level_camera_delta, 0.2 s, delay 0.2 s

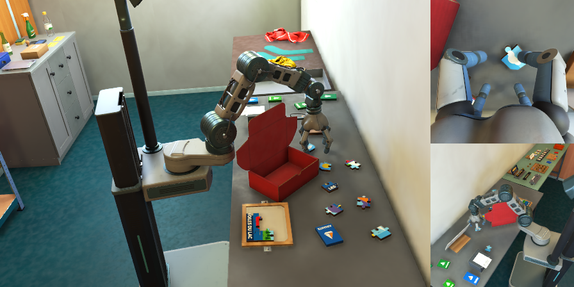R 320 992 1543, 5 100 -6, 79 0 61, 88, tips 0 -54 157, 54 0 157, 0 53 158, -53 0 157. Base. Camera 1022, -6 52 85, 99 11 0

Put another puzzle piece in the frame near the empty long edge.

R518502502499501500501i500500500m500500500r500500500
